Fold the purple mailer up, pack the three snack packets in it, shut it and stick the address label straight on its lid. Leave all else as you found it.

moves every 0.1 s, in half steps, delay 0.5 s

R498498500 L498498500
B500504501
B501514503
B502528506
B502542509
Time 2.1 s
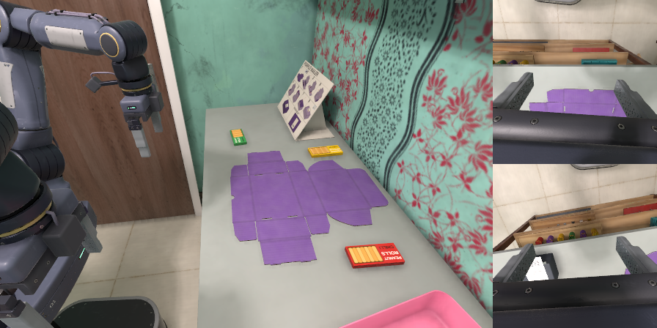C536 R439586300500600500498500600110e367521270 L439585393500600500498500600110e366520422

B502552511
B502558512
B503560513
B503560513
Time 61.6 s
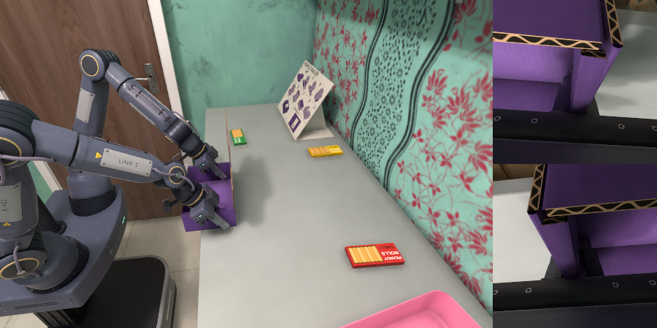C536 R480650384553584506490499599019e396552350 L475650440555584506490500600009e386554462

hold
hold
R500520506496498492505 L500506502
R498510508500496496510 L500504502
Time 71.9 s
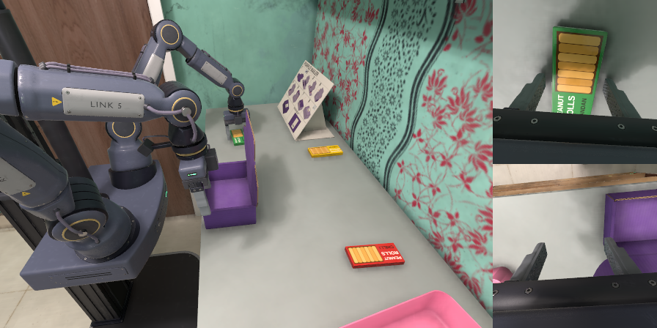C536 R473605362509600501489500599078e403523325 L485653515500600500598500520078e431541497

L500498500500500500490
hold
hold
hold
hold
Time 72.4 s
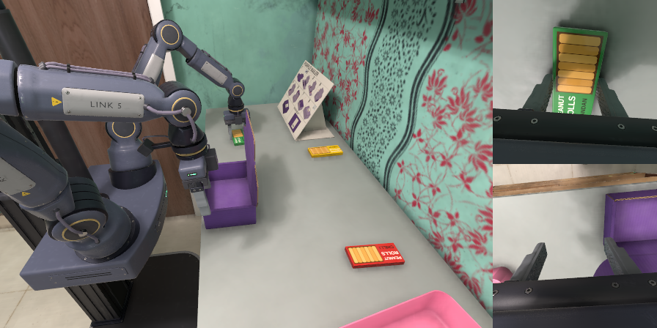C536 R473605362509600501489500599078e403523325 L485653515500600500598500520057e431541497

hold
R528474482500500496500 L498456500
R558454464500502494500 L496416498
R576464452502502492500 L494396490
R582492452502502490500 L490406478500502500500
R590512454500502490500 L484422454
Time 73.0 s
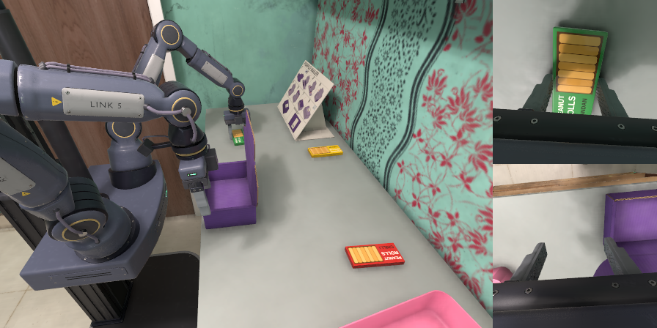C536 R473605362509600501489500599078e403523325 L486653515500600500598500520057e431541497

R598526458500502488500 L474442430500502500500
R604534462500502488500 L466460406500504500500
R604534468500502488500 L460474390500506500500
R606532480500502486500 L456480386
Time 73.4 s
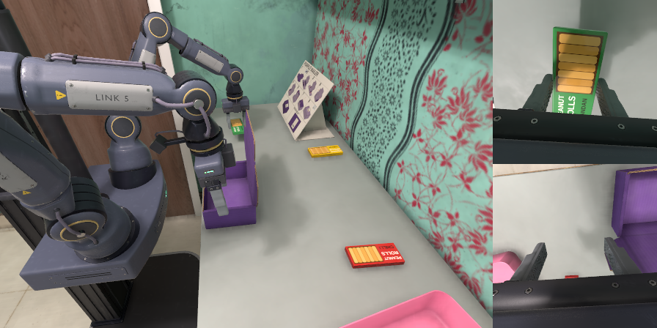C536 R486599354513599502490500600078e406523327 L485636514500600500598500520057e424535494

R608534490502502486500 L456482384498504502500
R608534502502500486500 L456482384498506502500
R608534510502500488500 L456482382
R610532520500502488500 L456482382500504500500
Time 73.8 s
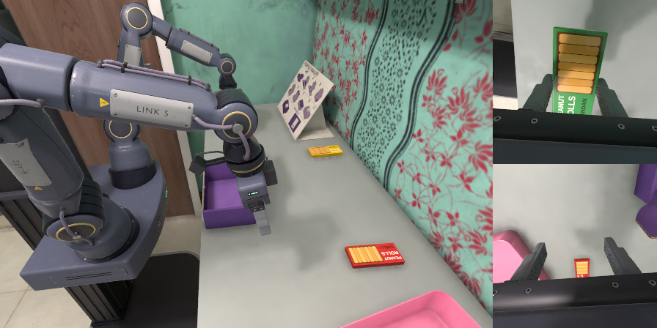C536 R507605346520598501492500600078e420523333 L479625498501600500598499517057e413528489

R608532528500502486500 L460484392500506500500
R602532534502502486500 L474490434
R596536536502502488500 L490496476
R586546536500502490500 L498498496
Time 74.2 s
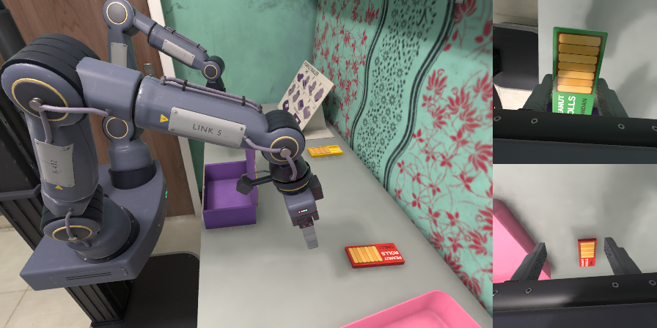C536 R533613344529596502493500600078e443530339 L469621470500600500599500514057e402523484

R568550530500502492500
R538534520502500494500 L498498500
R512510508502500496500
hold
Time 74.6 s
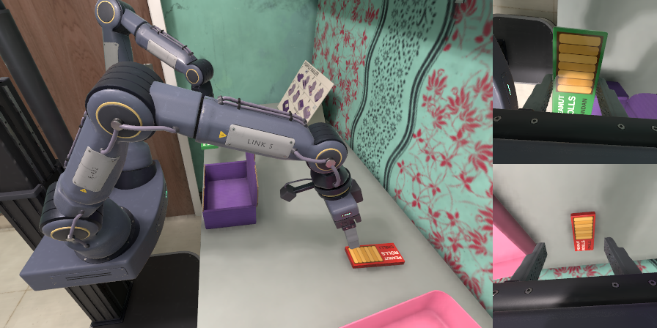C536 R553619349536593502494500600078e456538343 L463619455501600501599499511057e400523482

hold
R518542504
R538584506
R542600504500498500500
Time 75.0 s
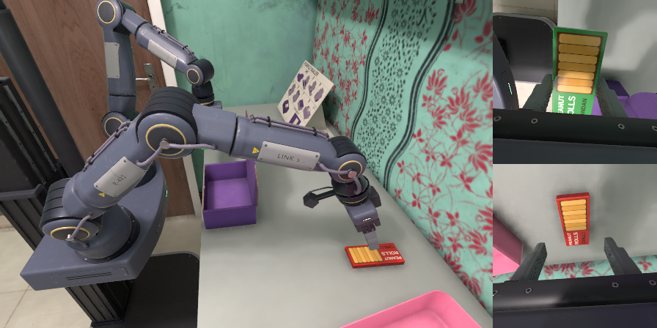C536 R566628354540592502495500600078e467549348 L463619455500600500599500511057e400523482

R536580502
R526562500500500498500
R516540502500500498460
R508518502500500498460
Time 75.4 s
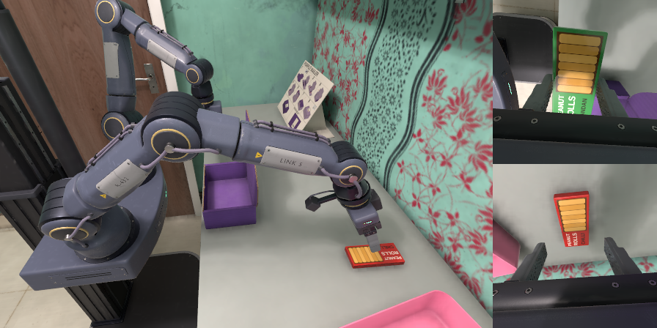C536 R568634354540591502495500600078e469552348 L463618455500600500599500511057e400523482

R502506500500500498460
hold
R496498500500500500500
R498498500500500500460
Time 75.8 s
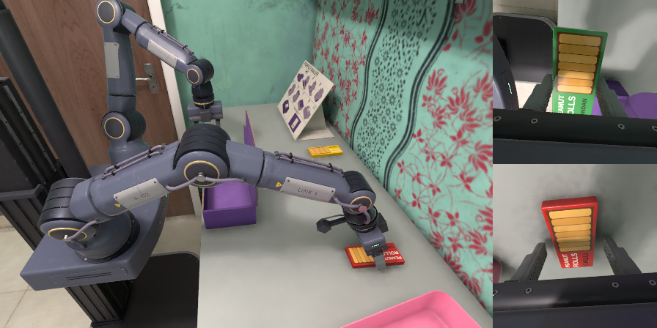C536 R576650355541591502494500600078e478567350 L463619455500600500599500511057e400523482

R498498500500500500490
R498498500500500500490
R498498500500500500490
hold
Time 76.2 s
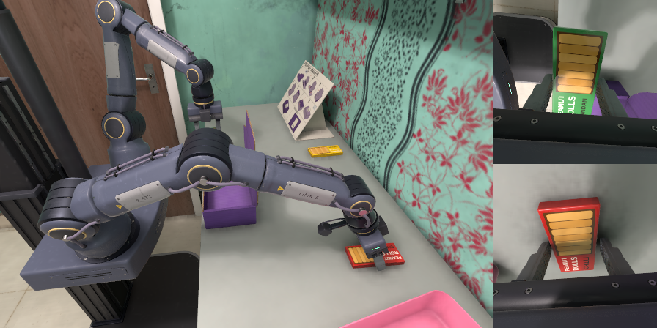C536 R577652355541591502494500600059e479569350 L463619455500600500599500511057e400523482

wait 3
R480460500 L498444500
R462422498 L498390500
R448400496500496500500 L496366500
R440406490500492502500 L498366500
R428414486500480502500 L500364500
R414424480500470502500 L498374500
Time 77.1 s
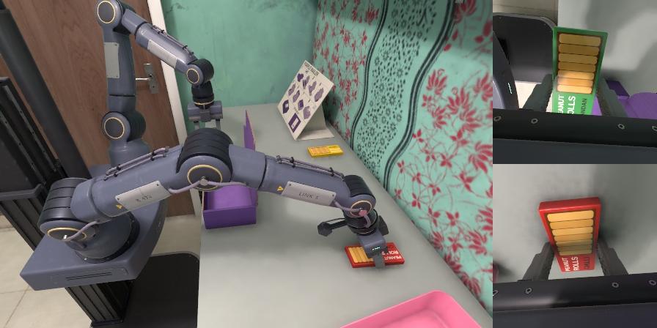C536 R576651355541591502494500600057e479569350 L463618455500600500599500511057e400523482

R400434476500460500500 L496420498
R392444476500452500500 L496472498
R388446478500448502500
R388446484500448502500
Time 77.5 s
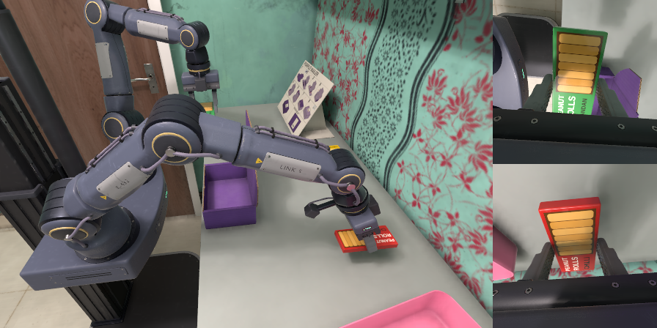C536 R565631353541591504490500599057e469552347 L463590455501600500599499511057e391522483

R388446492500446502500
R386444500500446502500
R388444510500446502500
R386446520500444502500
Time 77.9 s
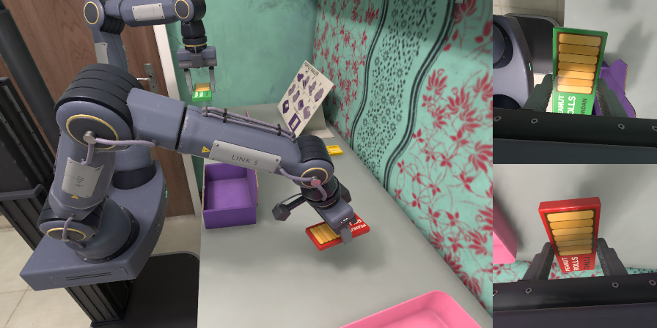C536 R544618349539591516460501592057e451537335 L463576455500600500599500511057e390523483

R388456532500442502500
R390468540502444502500
R392490548502444502500
R398512552500446502500
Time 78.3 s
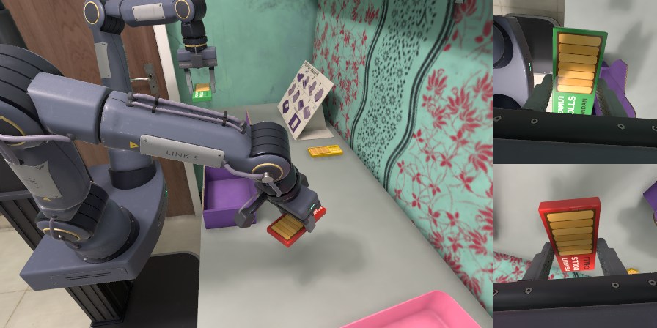C536 R520607348529591529429501570057e431529326 L463576455500600500599500511057e390523483

R408540554500450500500
R420562550500458500500
R428582548500462502500
R438586542500468502500
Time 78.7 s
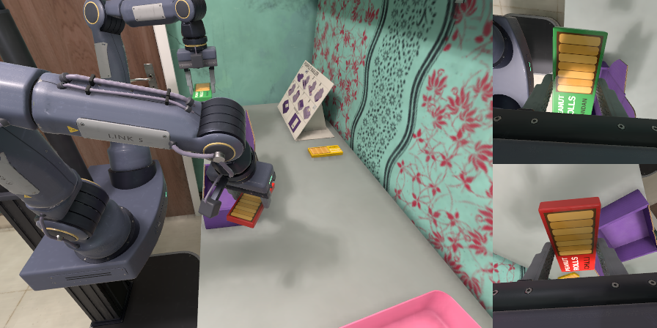C536 R497599355516591538407501536057e415524325 L463576455500600500599500511057e390523483

R462552524500480500500
R486516508 L498498500
hold
R498498500
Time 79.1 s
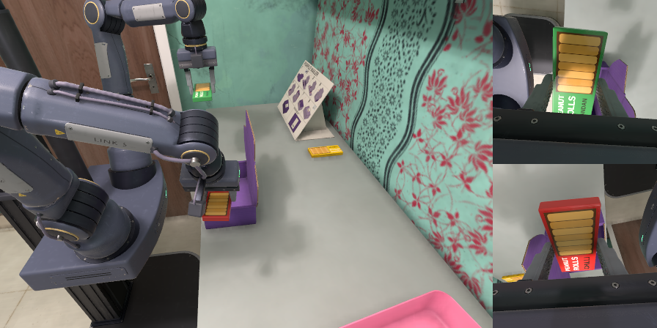C536 R478609366501591540400501501057e408523326 L463576455500600500599500511057e390523483

B500500499
B499502491
B497504476
R498498500 B494507459
B492510446
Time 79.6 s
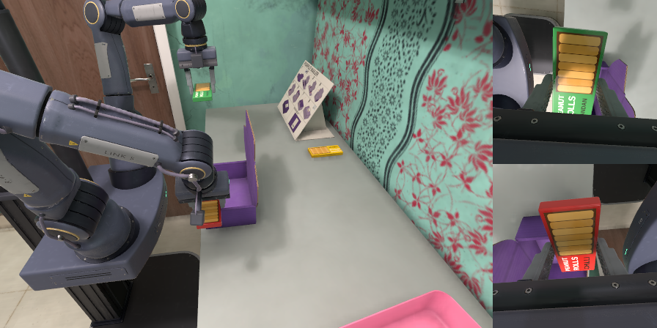C536 R472619371496592540401500489057e412524325 L463576455500600500599500511057e390522483

B491512437
B491512434
B491512435
B492511443
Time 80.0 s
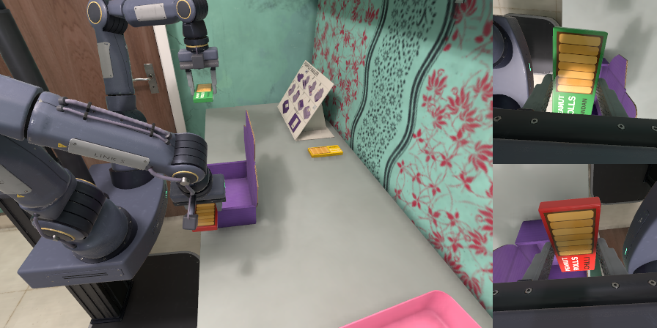C536 R469619368498592540400500494057e409524325 L465576452500600500600500506057e392523484

B494508455
B496505469
B498502486
hold
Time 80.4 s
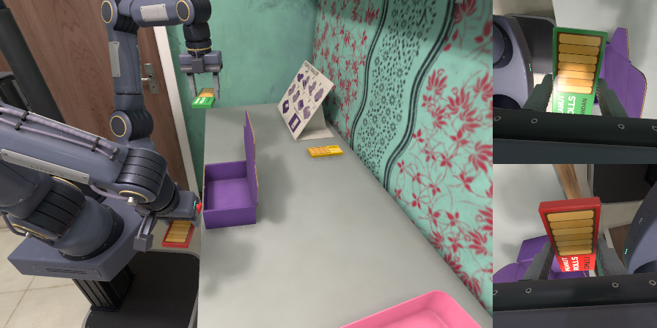C536 R455619355506591540401500515057e385524327 L468576438500600500599500485057e405522485

hold
L500550490500490500500 B500500500
L502600478500478500500
L504620474500474500500
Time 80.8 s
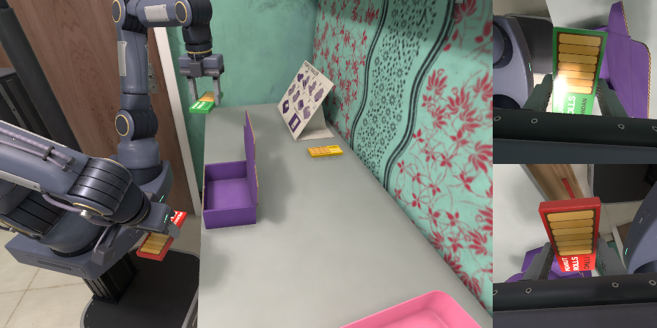C536 R448619351510592539403500525057e377524329 L469576432500600500597500476057e411522485

L506622472498474500500
L504622472498474500500
L506618472498474498500
L514610464500478498500
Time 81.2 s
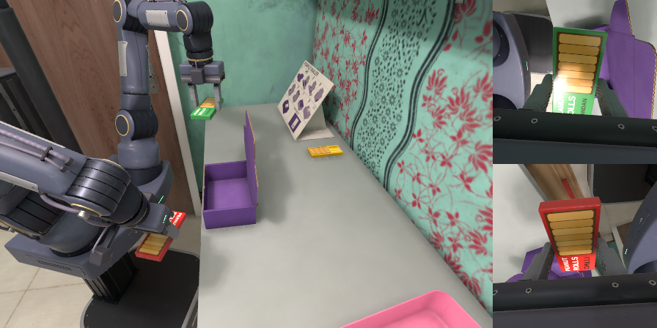C536 R448619351510592539403500525057e376524329 L469583431500600500598500481057e412522484

L524602454500484500500
L530596452498490500500
L532590456
L522586472
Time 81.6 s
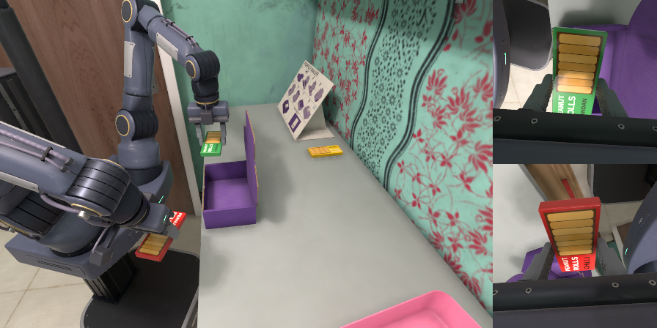C536 R448619351510592539403500525057e376524329 L471610425500600500600500500057e420522479

L510586486
L504578496
L504558500500500498517
L502530500
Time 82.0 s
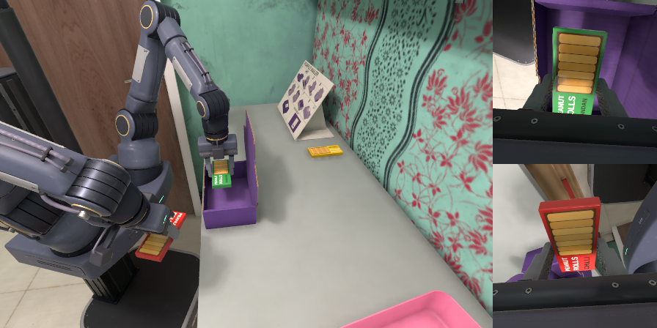C536 R448619350510592539403500525057e376524329 L476632415499600500599501511057e437526467

hold
hold
hold
hold
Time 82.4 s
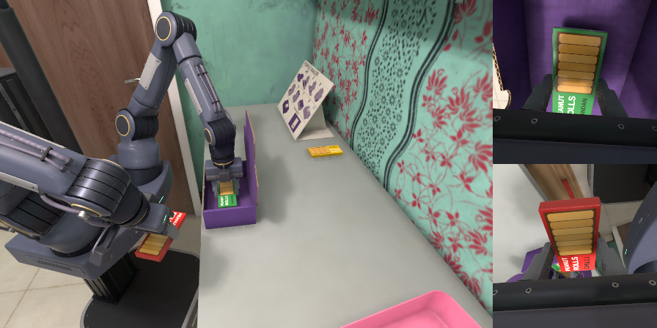C536 R448619350510592539403500525057e376524329 L479649413500600500599500511057e449532458

hold
hold
L498454504
L494408508
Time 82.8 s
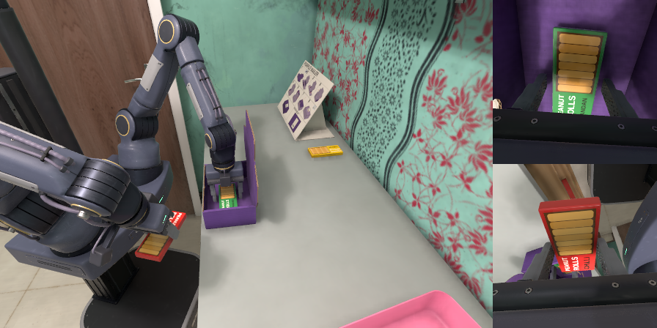C536 R448619350510592539403500525057e376524329 L479652412500600500599500511074e451534456

L486394516
L476402526
L462414538
L452420550500500502504
L456418556500498500500
L468410552500494500500
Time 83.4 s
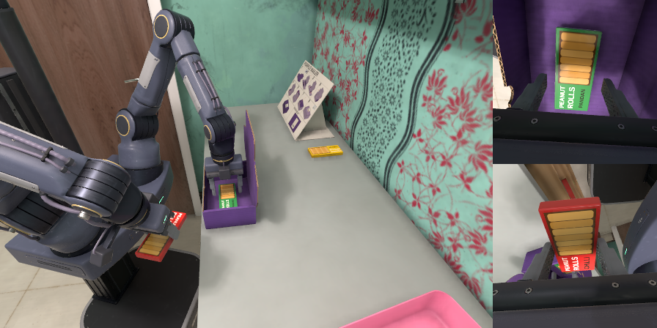C536 R448619350510591539403500525057e376524329 L479642413501600500599500511074e446530460

L488400542500490500500
L508388534498488498500
L518386530498488498500
L524386532498486498500
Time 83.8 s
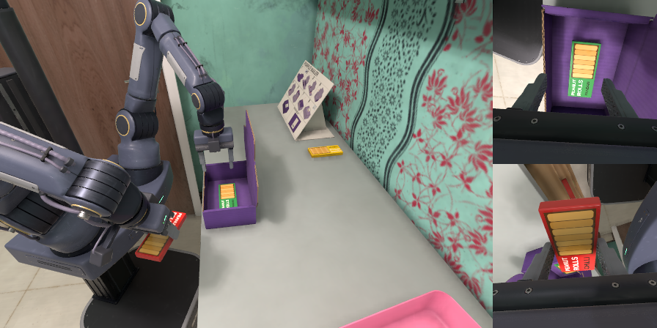C536 R448619350510591539403500525057e376524329 L472623421500600500599500511074e429524473

L534394542498480496500
L546406554496474494500
L558434564496468492500
L570456574494460490500
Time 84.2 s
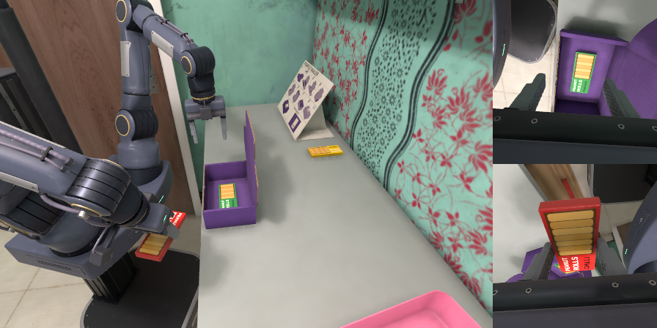C536 R448619351510592539403500525057e376524329 L469602430502600498598498517078e414522483

L580486578492456490500
L586508578492456490500
L586530572492456490500
L588546564492456488500
